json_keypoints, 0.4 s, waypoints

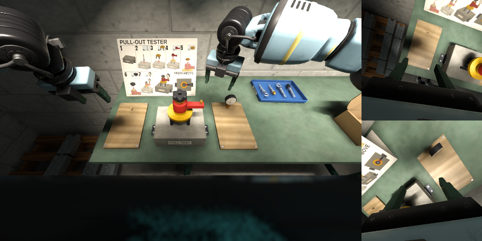R 561 -153 217, 20 -7 -98, -45 -89 -3, 85. L 429 276 254, 33 2 -94, 8 -100 0, 68. Base. Head 0 53. Camera 127 0 542, 60 0 -80, 0 -100 0
{"right": {"points": [536.7, -144.7, 334.3, 584.1, -105.7, 218.5, 537.1, -200.0, 215.5]}, "left": {"points": [389.5, 273.2, 367.1, 432.7, 232.4, 254.0, 426.0, 320.0, 253.9]}, "base": [0.0, 0.0, 0.000], "head": [0.000, 0.926]}

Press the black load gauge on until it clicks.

{"right": {"points": [577.2, -259.4, 244.3, 619.3, -207.1, 131.7, 619.6, -312.5, 132.2]}, "left": {"points": [389.5, 272.9, 366.2, 432.6, 232.1, 253.0, 425.8, 319.7, 253.0]}}
